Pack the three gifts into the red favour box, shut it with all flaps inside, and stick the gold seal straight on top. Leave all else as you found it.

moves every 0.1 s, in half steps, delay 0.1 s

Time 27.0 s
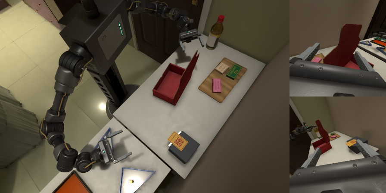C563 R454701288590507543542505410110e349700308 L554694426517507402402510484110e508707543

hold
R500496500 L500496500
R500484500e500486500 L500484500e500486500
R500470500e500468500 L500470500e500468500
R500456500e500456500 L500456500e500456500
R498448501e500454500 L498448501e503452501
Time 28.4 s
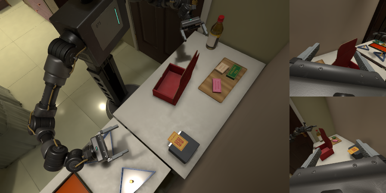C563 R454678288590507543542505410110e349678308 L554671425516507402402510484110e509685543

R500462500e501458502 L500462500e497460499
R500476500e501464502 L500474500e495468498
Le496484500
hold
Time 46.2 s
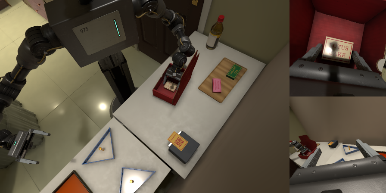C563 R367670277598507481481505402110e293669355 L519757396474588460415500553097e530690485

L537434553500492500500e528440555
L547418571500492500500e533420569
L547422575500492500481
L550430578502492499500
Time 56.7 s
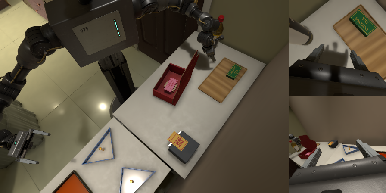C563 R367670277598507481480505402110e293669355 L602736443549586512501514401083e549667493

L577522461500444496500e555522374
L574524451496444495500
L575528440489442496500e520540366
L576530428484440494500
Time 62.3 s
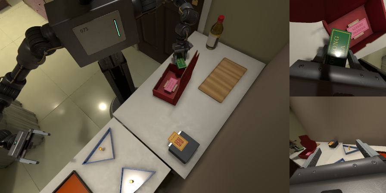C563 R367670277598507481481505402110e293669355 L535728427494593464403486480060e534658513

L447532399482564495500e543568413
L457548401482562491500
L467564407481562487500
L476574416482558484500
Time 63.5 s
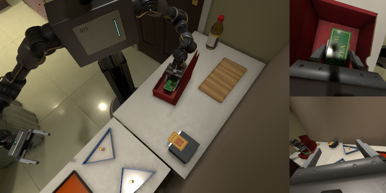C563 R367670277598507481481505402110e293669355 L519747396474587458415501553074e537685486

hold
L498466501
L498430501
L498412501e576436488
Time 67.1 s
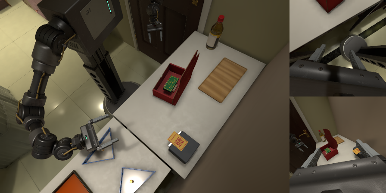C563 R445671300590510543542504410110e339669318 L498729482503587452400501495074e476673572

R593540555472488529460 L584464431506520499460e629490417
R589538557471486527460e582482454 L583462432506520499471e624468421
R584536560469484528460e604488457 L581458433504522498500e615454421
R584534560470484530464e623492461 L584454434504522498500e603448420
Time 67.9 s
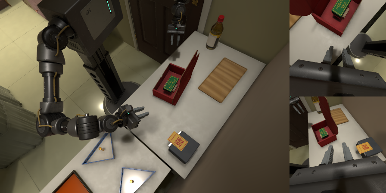C563 R479686322568557545560491421029e379662302 L529714456492591459403501523029e522660539

R583532558474480528500e653438500 L581456433502522499500e561424409
R584532560474478530500e661430516 L582458430502522499500e555416401
R583532558476478529500e662422533 L584466429502522499500e547414394
R585534557477476531500e665416554 L586474424502522499500e535410377
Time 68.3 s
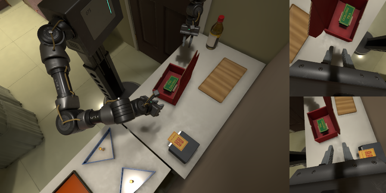C563 R500694336544580541575492434029e410650301 L549704440484592463408501540029e534644519

R582534556477476531500e663412577 L583482423503520501500e521412359
R560520538484484521500e619434568 L562486444502514499500e508436387
R525508515491494509500e551468533 L531492476
Re510496506
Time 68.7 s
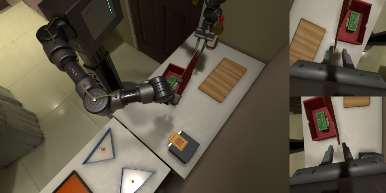C563 R517700346521592534585500447029e442633314 L565700425479592467415499553029e539628493

hold
hold
L500502500
hold
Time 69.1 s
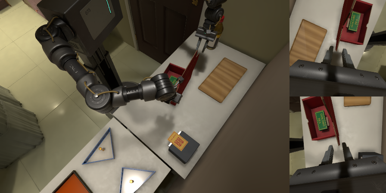C563 R516700346521592533585500447029e443633315 L565699425479592467415500553029e539627492

R504502500
R502500499
R500500500
hold
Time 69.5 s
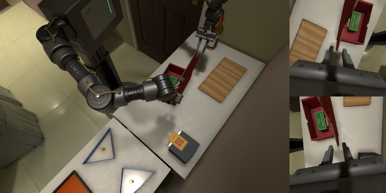C563 R517700346521592533585500447029e443633315 L566700425479592467415500553029e539627492

hold
hold
R504520509501500502492e510500506 L497520495500500500492
R509540518e513506514 L493542490e497512495
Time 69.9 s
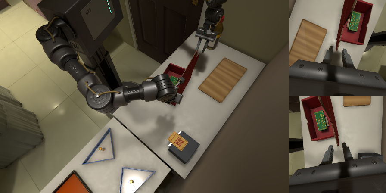C563 R517700346521592533585500447029e443633315 L565700425479592467415500553029e539627492

R511550523e518516518 L490554487e498514492
R512548521500498500500 L492548488e498512490
R507530514 L496532491e496510495
R503512505 Le497504499
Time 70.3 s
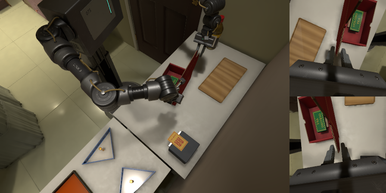C563 R519709350520592534585501448021e446636319 L564709423479592467415500553021e539630490

hold
R498496501500500500480 L498496501499500498480
hold
R500500500
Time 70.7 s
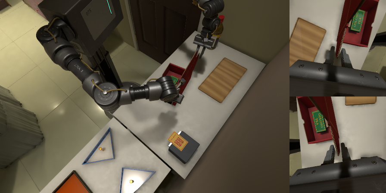C563 R519711351520592534585501448021e447637319 L563711422480592467415500553021e539630490

hold
hold
hold
R493500503500516500500 L493502503500484500500
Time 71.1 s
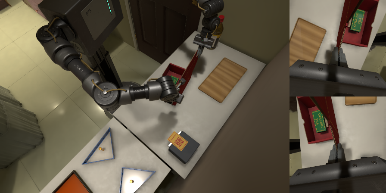C563 R519711351520592534585501448003e447637319 L563711422480592467415500553003e539630491

R488500508500530500505 L487502506500470500505
R485500511500538500500 L484502508500462500500
R486500513500538500500 L484502508498462501500
R488500512500540500500 L483502506498460501500
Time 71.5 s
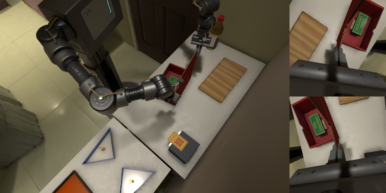C563 R517711353526592528573500432003e442639316 L561711423487592464406501535003e539633498

R491500513501538502500 L484500503499460503500
R491500513503538501500 L484500503499460503500
R492500515501538502500 L483500501498460501500
R490500516500538500500 L482500500500462500500
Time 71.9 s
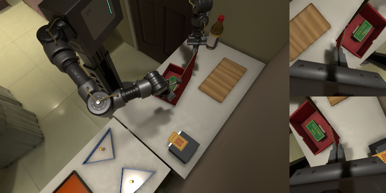C563 R515711355533592520552500415003e439643314 L558711424497592461400500508003e538636506

R491500518500538500500 L482500500500462500500
R493500517500538500500 L481500498500462500500
R495500518500538500500e515496513 L481502498500462500500
R495502518501538502500e522482514 L483502497500462500500
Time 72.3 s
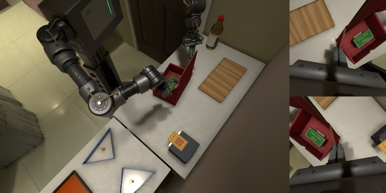C563 R514711358538592510527500404003e439645315 L554711424508592461402501481003e537639510

R496502520501538502500e527476516 L482502495498462501500
R496502520500538500500e531474518 L482502495498462501500
R496502520500538500500e536470525 L481502493500462500500
R499502521501536502500e538472528 L483502493500462500500
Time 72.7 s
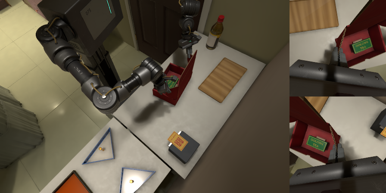C563 R513711362540592499500500400003e444641318 L551711423519591464411501455003e537641509

R499502521501536502500e541472534 L482504491500462500500
R499502521500538500500e542470537 L482504491500464500500e503498465
R499504521500538500500e544470541 L482506491500464500500e504486458
R499504521500536500500e544470546 L482506491501464502500e505474451
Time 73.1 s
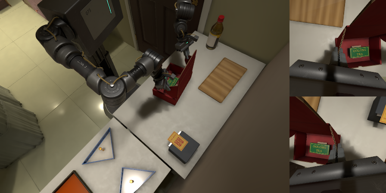C563 R513711366539591489473500404003e452635324 L547711422529591470426501433003e537642503

R499506521500536500500e544472550 L480506490499462503500e503474445
R500506522500538500500e541472554 L481508489498462501500e503472441
R499510521500534500500e538476553 L480510492500466500500e501472442
R488516521499522498500e529482542 L475518503499478498500e502478462
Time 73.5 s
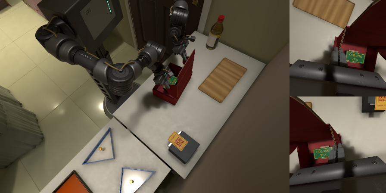C563 R513712370536590478448500414003e460630334 L544712420537590477447500415003e538636493

R475526521497508495500e518488529 L468526513497492495500e500492482
R470532521497500493505e516494528 L467534520497500493505e499496494
R469536519495500494500e517496532 L469538519497502493500e498500490
R471538518496500495500e518502538 L473540517499502494500
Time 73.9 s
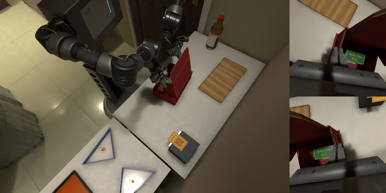C563 R508716374541587473443501418004e465626341 L538716422543587475453498412004e538634488

R474540515496500495500e518504542 L476542516499500494500
R477542513493500495500e521508550 L477544513498500492500
R479544512493500495500e518522542 L479546512498500492500
R481546511493500495500e512538539 L481548511498500492500
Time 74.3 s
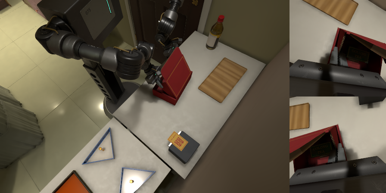C563 R503723377547583470443502418004e469627349 L533723425549583472453498412004e537638488

R484544508495500494500e506542535 L486546509498500492500
R491530504e502528523 L493532503500500496505
R496514502e500512509 L498516501
hold
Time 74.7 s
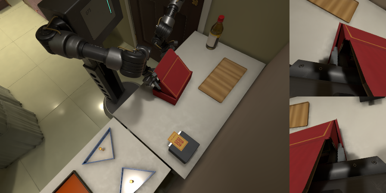C563 R500730379551580467443502418004e470634356 L530730427553579469453497412004e535646489

hold
hold
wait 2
L502500499500500500500
hold
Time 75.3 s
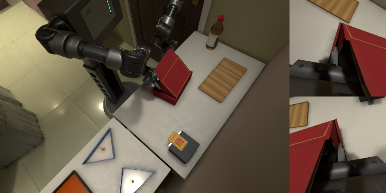C563 R500730379550580467443502418003e470634356 L530730427553579469453497412004e535646489

hold
hold
L502500499502500499519
hold
hold
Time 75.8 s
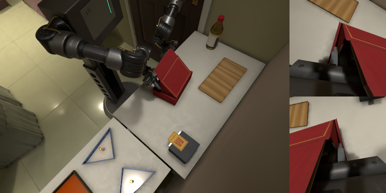C563 R500730379550580467443502418003e470634356 L530730427552579469452497412004e535646490

L500502500
L500502500
hold
L490492507503500501500
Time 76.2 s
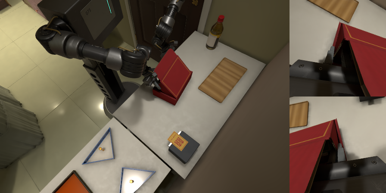C563 R500730379550580467443502418003e470634356 L530730427553579469452497412023e535646489

L463468520e498470441
L452454530497500504506e507446439
L466464525484498512500
L483482519473496522500
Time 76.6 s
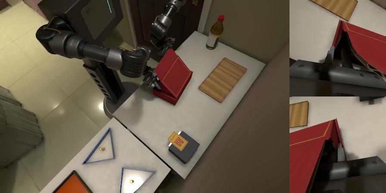C563 R500730379550580467443502418003e470634356 L524725430551580469452497412023e535641481

L495488518465496528500
L504484518461498530500e457558735
R501502502 L507478514457498531500
R499502498500500500500 L504476509455498537500
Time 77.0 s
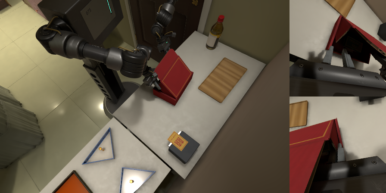C563 R500730379549581467443501418003e470634356 L521722434538580453458470414029e534647517

L503474505454498542500
L506472508454500547500
L508472512455500550500
L510472513458502556500
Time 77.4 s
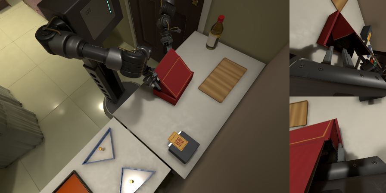C563 R500730379549580467443501418003e471634356 L522718436516571431473436428029e524648544

L509472509463504557500
L509470505466506558500
L506468499470510558500
L508466498473512559500e506506488
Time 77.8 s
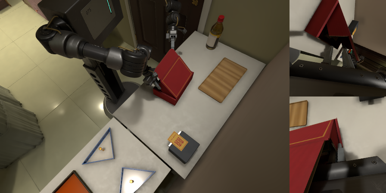C563 R500730379549580467443501418003e471634356 L524712438490551415503414448029e520646552

L505466497476514560500
L504466494478518561500
R499500498 L501464493480520560500
L499464489482524560500
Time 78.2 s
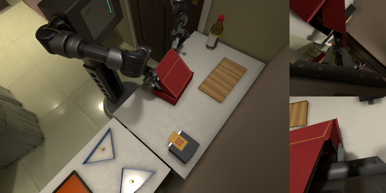C563 R500730379549580467443501418003e471634356 L525705437465526410536415461029e521649548

L498464490485526558500
L497476493491518537500
hold
hold
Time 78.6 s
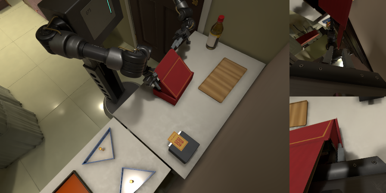C563 R500730379549581467443501418003e471634356 L525699436447502415559429461029e523656539

L498500501500500500500
L498500501
L497498488500502500500
L491498467500506500500
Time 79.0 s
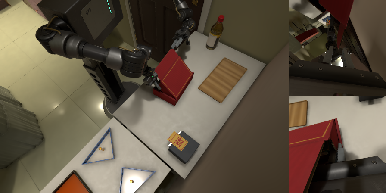C563 R500730379549581467443501418003e471634356 L525699436446500416560430461029e523657539

L480498448497508499500
L470498441
L471498454500502500500
L483500477
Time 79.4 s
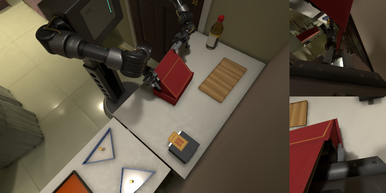C563 R500730379549581467443501418003e471634356 L521698427443499418558430460029e525659532

hold
L500500500
L500500500500500500472
hold
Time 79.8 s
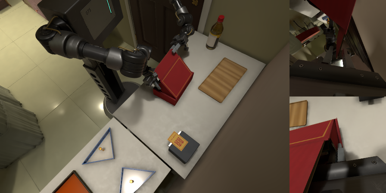C563 R500730379549581467443501418003e471634356 L519698424442499418559430459029e525660531

hold
hold
hold
hold
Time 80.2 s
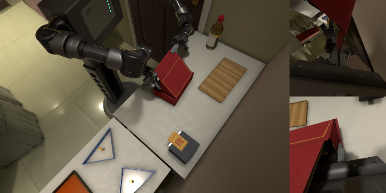C563 R500730379549581467443501418003e471634356 L519698424442499418558430459003e525660531

hold
hold
R500500500500500500519
hold
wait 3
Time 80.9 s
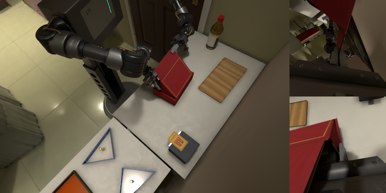C563 R500730379549581467443501418018e471634356 L519698424442499418558430459003e525660531

hold
R486488509e509484518
R460460523e524446555
R434444516504506503500e526422559
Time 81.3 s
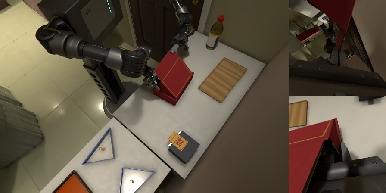C563 R499730380549581467443501418022e471633357 L519698424442500418558430459003e525660531

R421448478510516506500e511418515
R426462447515528513518e490428460
R444468438522536518500e475432419
R470472450527540520500e462442401 L498502496497500495500
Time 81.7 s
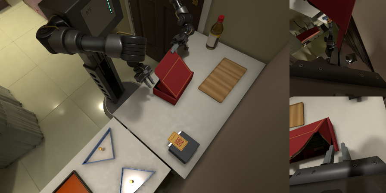C563 R487720379545583467437503422022e473618361 L519698425442499418558430459003e525660531

R495470467531546523500 L494508501490500485500
R514468482534550524500 L490514507485500478500
R528464493534552526500 L488518508483500475500
R534464497534554526500 L488518508483500473500
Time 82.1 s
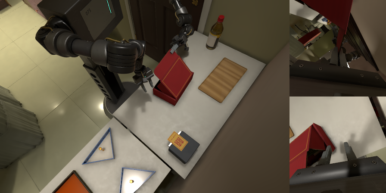C563 R482714370523594474417505445040e464607341 L519699424442500418554424462003e525660531

R538466500535554527500 L490518507481500474500
R540470505537554527540 L492518506481500474500
R544474514537554527540 L492518506480500472500
R549482528534554526540 L494518505480500472500
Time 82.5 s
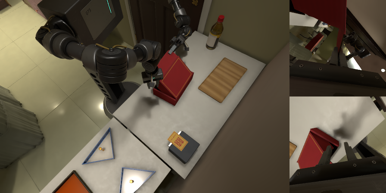C563 R489707369499600494402498481040e458605332 L516703426442500418539412473003e524661532

R556490544534554526540 L494518505481500474500
R563500558534556526532 L494518505481500474500
R570508573534556526500 L495518504481500474500
R575514582536554525500 L496514502484500476500
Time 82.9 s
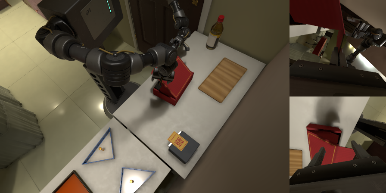C563 R502704377483595527405477521090e461613335 L515707427442500418520403487003e524661531

R579516586536554525500 L498508501
R567520581531548523500
R545528572523536516500
R521534559513522509500 L498500501
